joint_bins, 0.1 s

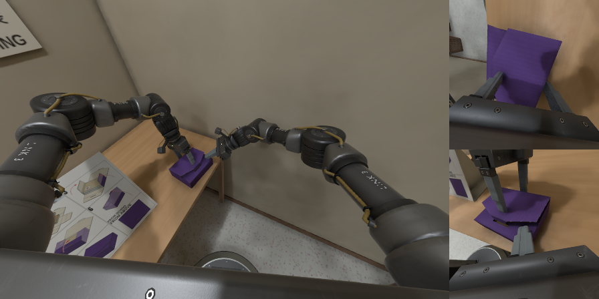R joints 74 3 -102 55 -30 30 -124, 581 123 883, -12 79 -60, 99 13 -3, 0. L joints 87 31 -107 78 -65 18 110, 556 226 881, -15 -27 -95, 47 83 -31, 84. Torso joints 771. Camera 127 6 1464, 66 5 -75, 7 -100 0

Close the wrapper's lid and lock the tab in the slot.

128 128 128 128 128 128 128 1 128 128 128 128 128 128 128 196 128
